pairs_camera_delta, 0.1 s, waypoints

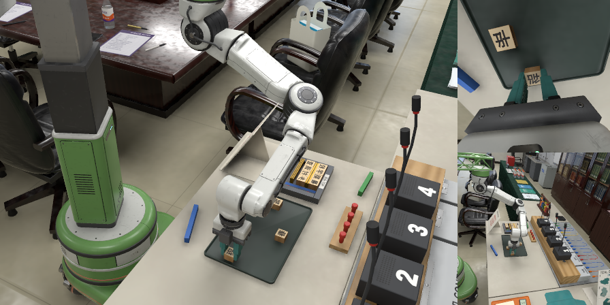R 6 280 1304, -3 79 61, 88 30 -36, 29. Base. Camera 1042, 3 -80 -61

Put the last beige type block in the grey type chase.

position x=+1 y=-16 z=-12 grip=-10 | base forward=+0 left=+0 turn_left=+0.0
